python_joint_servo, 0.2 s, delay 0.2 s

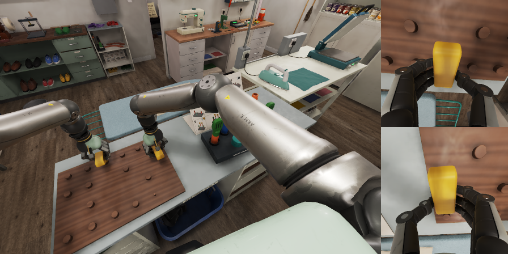R joints 91 -3 -122 58 -63 17 54, 611 -9 951, 0 -1 -100, -17 99 -1, 32, tips 0 -25 144, 23 25 146, 0 25 146, -23 25 146. L joints 91 23 -123 57 -62 18 49, 661 265 953, 0 0 -100, -17 99 0, 32, tips 0 25 144, 23 -25 146, 0 -25 146, -23 -25 146. Torso joints 873. Base. Camera 134 -24 1600, 64 -23 -73, -33 -94 0
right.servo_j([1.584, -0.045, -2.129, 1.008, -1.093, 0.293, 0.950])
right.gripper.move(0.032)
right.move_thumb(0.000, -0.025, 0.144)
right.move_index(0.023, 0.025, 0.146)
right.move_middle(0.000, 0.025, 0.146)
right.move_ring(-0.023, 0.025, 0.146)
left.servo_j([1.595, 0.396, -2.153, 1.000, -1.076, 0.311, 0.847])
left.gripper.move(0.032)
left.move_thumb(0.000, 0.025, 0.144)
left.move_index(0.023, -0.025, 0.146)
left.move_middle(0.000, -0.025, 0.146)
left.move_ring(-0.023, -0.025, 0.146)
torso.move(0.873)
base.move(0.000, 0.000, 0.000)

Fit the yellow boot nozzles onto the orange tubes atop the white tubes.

right.servo_j([1.726, 0.065, -2.070, 1.168, -1.189, 0.334, 0.976])
right.gripper.move(0.018)
right.move_thumb(0.000, -0.001, 0.135)
right.move_index(0.023, 0.010, 0.142)
right.move_middle(0.000, 0.012, 0.143)
right.move_ring(-0.023, 0.011, 0.142)
left.servo_j([1.746, 0.414, -2.128, 1.169, -1.189, 0.343, 0.920])
left.gripper.move(0.017)
left.move_thumb(0.000, -0.001, 0.134)
left.move_index(0.023, -0.007, 0.141)
left.move_middle(0.000, -0.009, 0.142)
left.move_ring(-0.023, -0.009, 0.141)
torso.move(0.872)
